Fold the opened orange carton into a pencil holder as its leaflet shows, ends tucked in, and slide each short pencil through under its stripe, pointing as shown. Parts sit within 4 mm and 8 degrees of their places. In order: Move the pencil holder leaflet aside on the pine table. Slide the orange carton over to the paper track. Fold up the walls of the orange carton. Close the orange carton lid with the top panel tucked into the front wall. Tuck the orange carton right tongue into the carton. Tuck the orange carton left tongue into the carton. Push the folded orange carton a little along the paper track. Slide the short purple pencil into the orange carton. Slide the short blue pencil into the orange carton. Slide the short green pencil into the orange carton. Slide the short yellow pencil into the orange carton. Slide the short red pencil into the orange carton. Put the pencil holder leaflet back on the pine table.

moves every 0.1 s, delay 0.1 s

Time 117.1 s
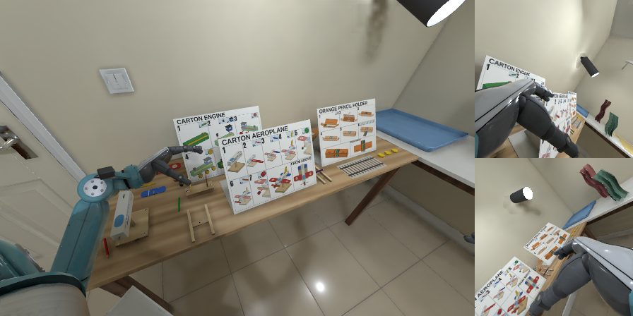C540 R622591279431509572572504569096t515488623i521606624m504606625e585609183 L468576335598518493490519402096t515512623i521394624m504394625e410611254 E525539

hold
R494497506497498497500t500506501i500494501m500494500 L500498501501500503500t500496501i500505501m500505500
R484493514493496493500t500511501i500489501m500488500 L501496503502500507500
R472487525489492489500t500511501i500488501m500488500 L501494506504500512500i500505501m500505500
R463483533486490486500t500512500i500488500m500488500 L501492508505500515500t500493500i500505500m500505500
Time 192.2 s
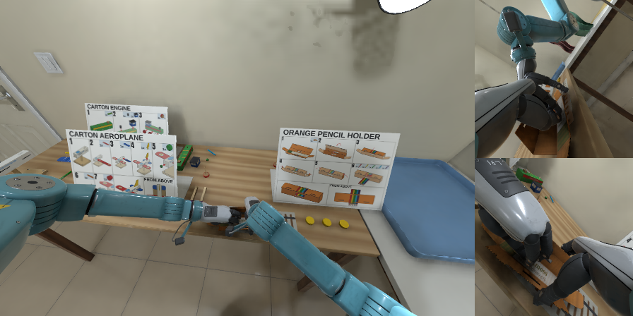C542 R510638322500600501497499600070t515501626i521585625m504588625e568611255 L496639320549584521413549508000t514458623i521445625m504444625e400566292 E503541

R500497500501500500500i500496500 L500505500496500500500t505511503
R500497500t500505500i500496500m500497500 L499505500496500501500t505511503
R500497500501500500500t500505500i500495500m500496500 L499505499496500501500t505512503
R500497500501500500500i500495500 L499505499496500501500
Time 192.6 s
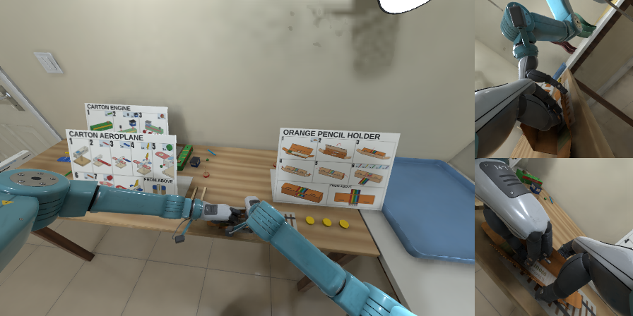C542 R511637322500600502497498600062t516507626i521582626m504586625e568611255 L496639321550585517413549506000t515459623i521445625m504444625e402564294 E503541

R500497500501500500500t500505499i500495499m500497499 L499505499496500500500t505513504
R500497499501500500500t500505499i500495499m500497499 L499506500496500500500t505514504
R500498499501500500500t500505499i500495499m500496500 L499506499496500501500
R500499499501500500500t500506499i500493499m500495500 L499506499497500501500t504514503
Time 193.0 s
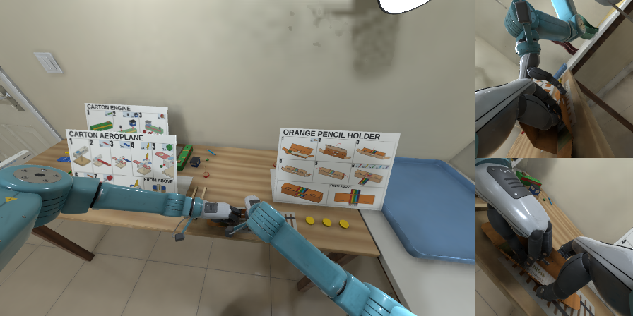C542 R511636322500600503497497600053t516511625i521578625m504581624e568611255 L496638321550586512414550503000t516459624i521445625m504444626e403563295 E503541

R500499500t500507499i500491499m500494500 Lt504515503
Ri500491499m500494500
Rt499504499i500493500m500495500 Lt504515503
Rt499502500 Lt504516503
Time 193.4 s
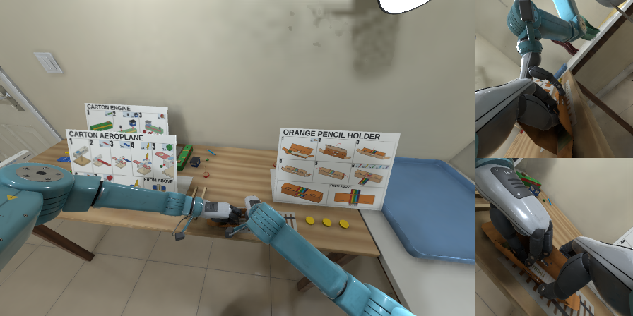C542 R511636321500600504497496600043t516516624i521573625m504575625e568611255 L496638321550586511414550503001t516460624i521445625m504444626e404562296 E503541

Rt499500500i500497500
Ri500498500
Rt499499500i500499500m500500501
Lt503516504
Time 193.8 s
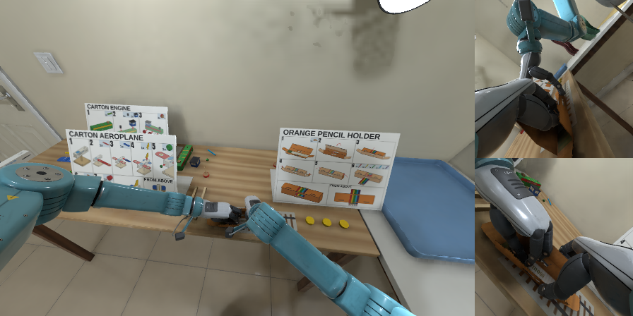C542 R511636322500600504497496600043t515515624i521573625m504573625e568611255 L496638321550586511414550503001t516461624i521445625m504444625e404562296 E503541

hold
Lt503517504
Lt503517503
Rt501500500m500500499 L496503498500500501500
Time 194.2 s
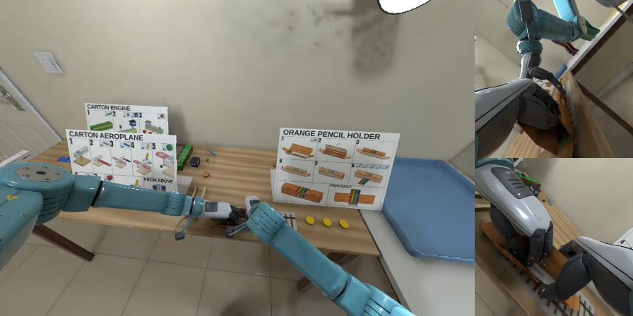C542 R511636322500600504497496600045t515513624i521573625m504574626e568611255 L496638321550586511414550503001t516461625i521445625m504444625e404562296 E503541

R500500501i500499500 L493495498502500501500
R500500502 L486486495505500501500t503516502
Rt499500500 L480479491508500501500t501511501
L476473489504500500500t498495499
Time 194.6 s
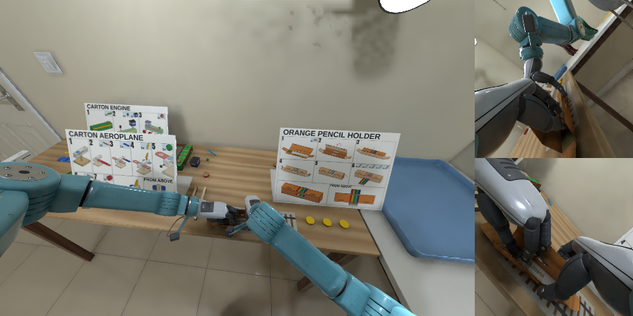C542 R511636322500600504497496600046t516512624i521573626m504574625e568611255 L493634319549586515413549505016t518476627i521445625m504444626e400560294 E503541

L475468490495500500500t497487498
Rt500501500 L484468500488500500500t497486498
L499471516485500499500
L512480525488500499500e524480519
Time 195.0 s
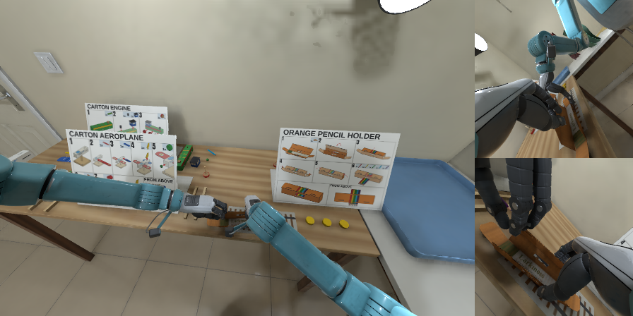C542 R511635322500600504497496600047t515511624i521573626m504574625e569611255 L485622318550586509413550501005t515465625i521445625m504444625e391548290 E503541

L519490525t500498499e523496516
L516497517498500500500e516504510
L508500508e507504504
Le502502501
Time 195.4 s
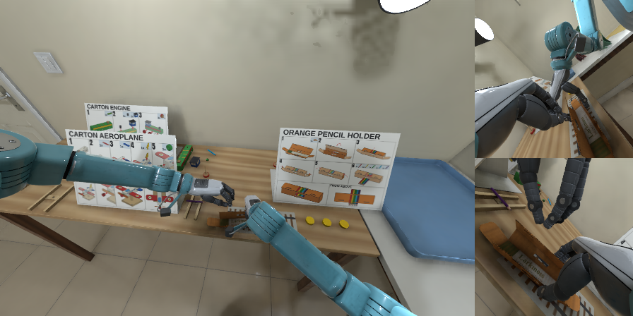C542 R511636322500600504497496600047t515511624i521573626m504574625e568611255 L491618326550587501413550497002t515461624i521445625m504444625e400544296 E503541

hold
hold
R501500500t501504500i500498500m500499500 L507503500
Rt501508500i499495499m500498500 L513506501
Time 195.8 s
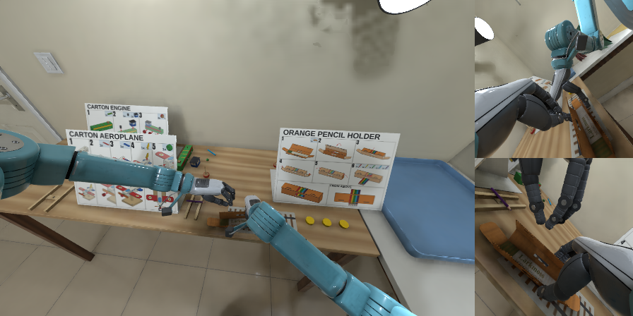C542 R511636322500600504497496600047t515511624i521573626m504574625e568611255 L491618326550587502413550497002t515461624i521445625m504444625e400544297 E503541

Rt501511499i499494499m500497500 L513509499501501500500
Rt501509499 L509510496
Rt500506499i500494499m500497499 L504510493
Rt500502500m500497500 L502509491
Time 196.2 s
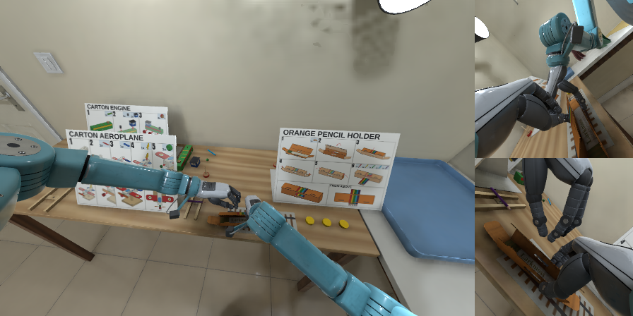C542 R511636322500600504497496600037t516519624i521570625m504571625e569611255 L496622325550587502413550498002t515461624i521445625m504444625e403548298 E503541

Rt499500500i500496500 L501508491
Ri500498500 L500508492
Ri500499500 L500507493
Rt501500500 L500506494
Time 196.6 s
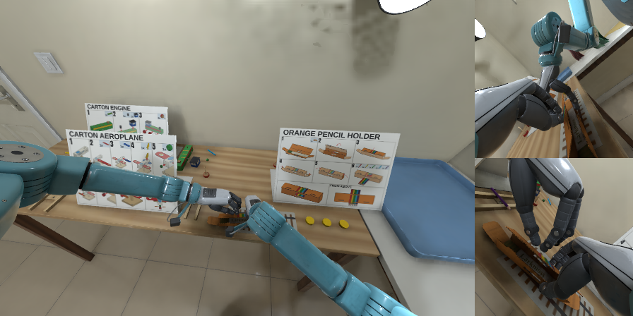C542 R511636322500600504497496600036t515518624i521568625m504569625e569611255 L496625322550587502413550498002t515461624i521445625m504444625e402551297 E503541

L500504496
Rm500501500
hold
Ri501500500
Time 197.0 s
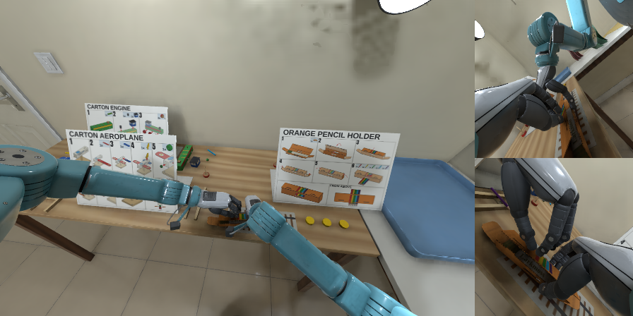C542 R511636322500600504497496600037t515517624i521568625m504569625e569611255 L496626320550587502413550498002t515461624i521445625m504444625e402553297 E503541

hold
L500502500
Rt500501500i499499500 L500504499
L500505498
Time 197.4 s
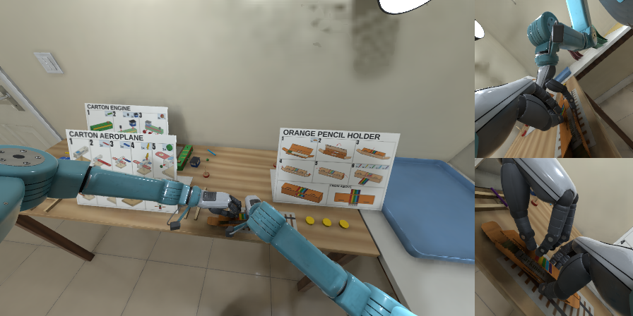C542 R511636322500600504497496600038t516517624i522569625m504570625e569611255 L496627320550587502413550498002t515461624i521445625m504444625e402553297 E503541

L500505498t500501500
L500504499
Rt500501500 L500503499
hold
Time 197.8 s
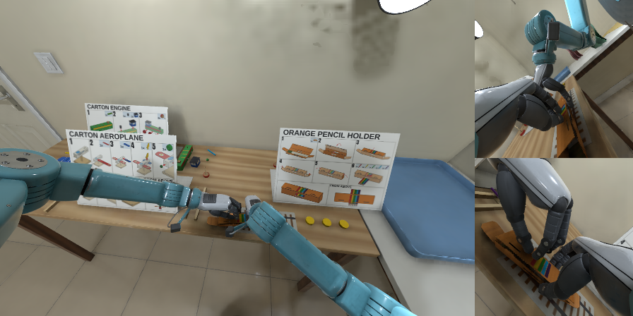C542 R511636322500600504497496600038t515516624i521569625m504570625e569611255 L496629320550587502413550498002t515461624i521445625m504444625e402554296 E503541

L500501500
Lt500501501
Rt500501500
hold
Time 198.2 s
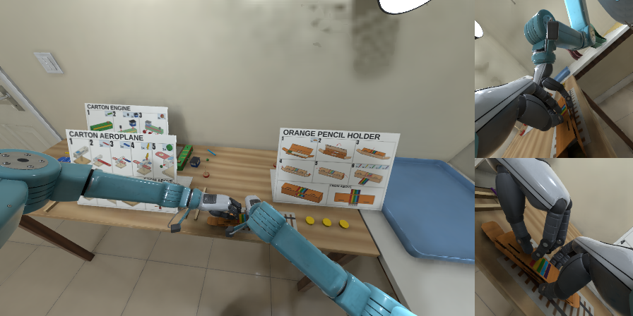C542 R511636322500600504497496600038t515516624i521569625m504570625e569611255 L496629320550587502413550498002t515462624i521445625m504444625e402555296 E503541

hold
Rt500503500m500499500
Rt500507499i500496499m500498499
Rt501512498i500493498m500496499 Lt499502500
Rt501513498i500491498m500496499
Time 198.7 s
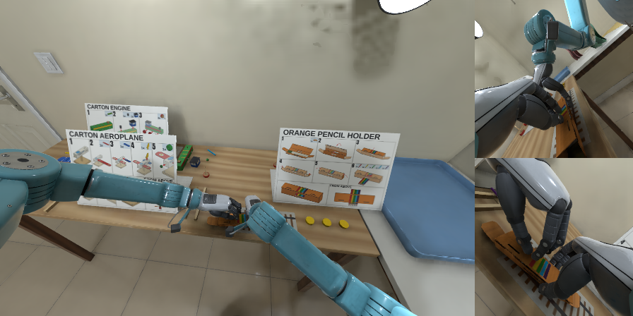C542 R511636322500600504497496600037t515517624i521569625m504569625e569611255 L496629320550587502413550498002t515462625i521445625m504444625e402555296 E503541

L500500500
Rt501511498i500491498m500495499
Ri500490498m500495499
R500499500m500495499
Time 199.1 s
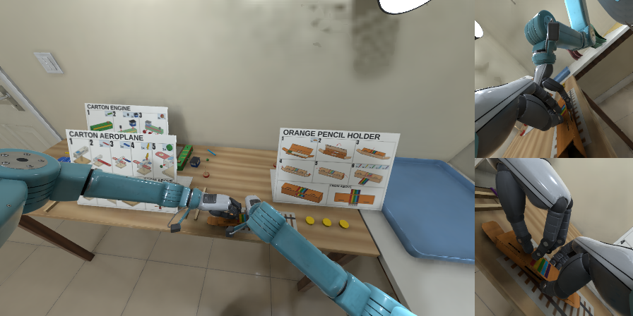C542 R511636322500600504497496600030t516522623i521567625m504568625e569611255 L496629320550587502413550498002t515461624i521445625m504444625e402554296 E503541

R500499500500500500500t500509499m500495499
Lt500503501
Lt501503501
hold
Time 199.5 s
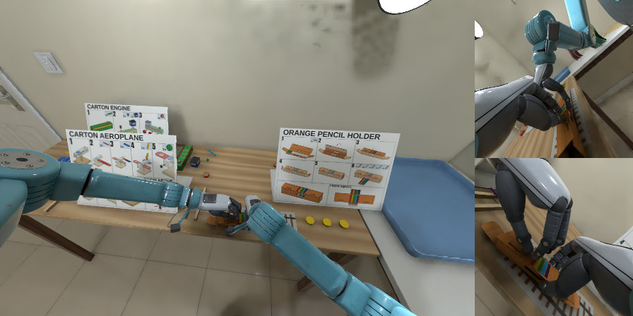C542 R511636322500600505497495600029t516522624i521566625m504567625e569611255 L496628320550587502413550498002t514461624i521445625m504444625e402554296 E503541

hold
L500503500
Rt500508499i499492498m500496499 L500504500
Rt500507499i499493498 Lt501504501
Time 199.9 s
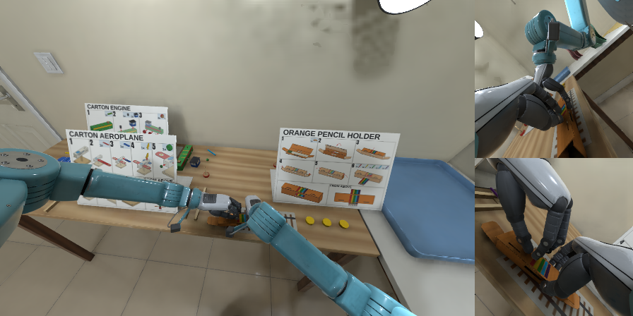C542 R511636322500600505497495600029t516522624i521566625m504567625e569611255 L496629320550587502414550498002t515461624i521445625m504444625e402554296 E503541

Rm500497499 L501505499
L501505499
L501505499t500505501
Lt500506501
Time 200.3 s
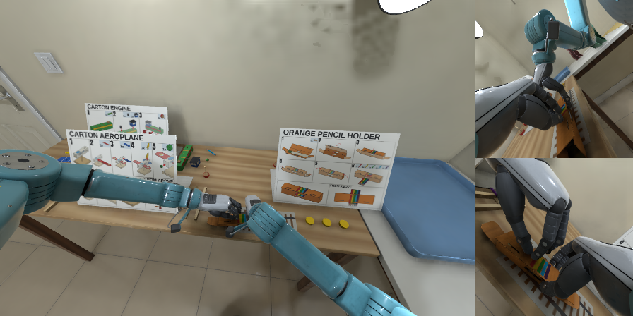C542 R511636322500600505497495600031t515520624i521566625m504567625e569611255 L496629320550586502414550498000t516460624i521445625m504444625e402555296 E503541

hold
Lt500507502
hold
L500504500t499507502
Lt499508502
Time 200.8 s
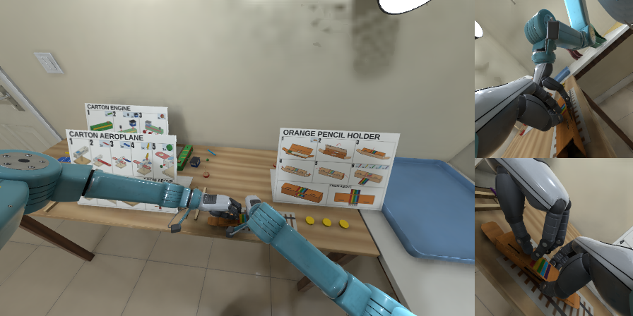C542 R511636322500600505497495600031t515520624i521566625m504567625e569611255 L496629320550586502414550498001t516460624i521445625m504444625e402555297 E503541

hold
Rt501508499i500494499
Rt500506500i500495499m500498499 Lt499509503
Rt500504500i500496499
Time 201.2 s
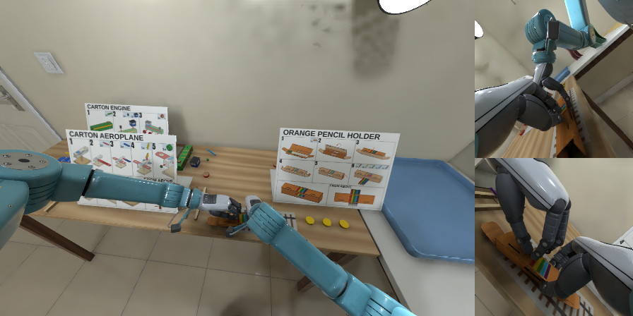C542 R511636322500600505497495600031t515520624i521567626m504567625e569611255 L496629320550586502414550498001t515460624i521445625m504444625e402555297 E503541

Rt500504500 L500505499
Rt500504499i500497499m500498499 Lt499509502
Lt499509502
Rt500504500m500499500 L500505500
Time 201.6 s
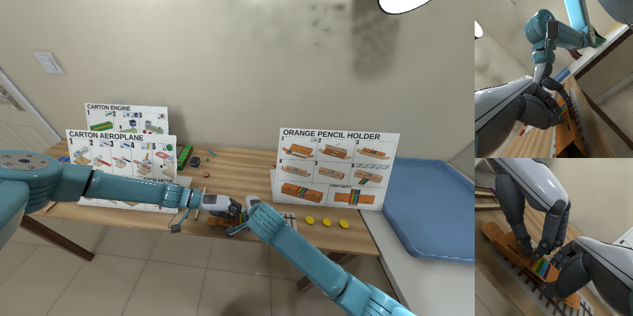C542 R511636322500600505497495600034t515517625i521567625m504567625e569611255 L496629320550586502414550498002t515461625i521445625m504444625e402555296 E503541

Ri500497500 Lt499509502
hold
Rt501505499 Lt500509501
Ri500497499
Lt500510501
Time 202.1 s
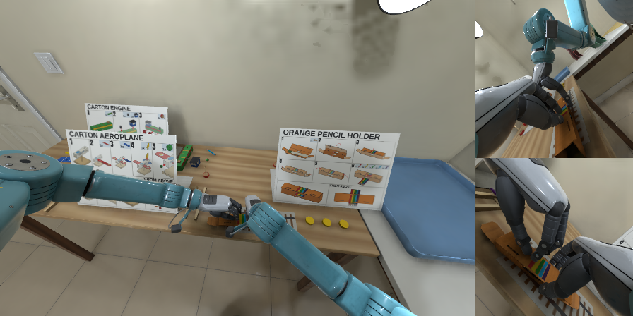C542 R511636322500600505497495600036t515516625i521568626m504568625e569611255 L496630320550586502414550498002t515461625i521445625m504444625e402555297 E503541

hold
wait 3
R500500501
R500500502 L499504501t499508503
L499504502
